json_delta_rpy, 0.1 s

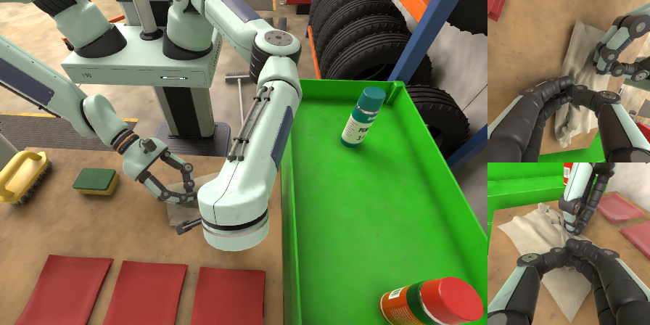R 594 263 830, 35 74 -57, 91 -42 0, 0, tips 0 -3 174, 15 4 177, -15 4 177. L 636 335 821, -38 -25 -89, -75 -48 45, 0, tips 0 4 174, 15 -3 177, -15 -4 176. Camera 872 433 1345, -60 -6 -80, -8 100 -2

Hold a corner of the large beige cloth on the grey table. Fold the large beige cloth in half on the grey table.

{"right": {"position": {"x": -0.8, "y": -2.2, "z": 0.0}}}
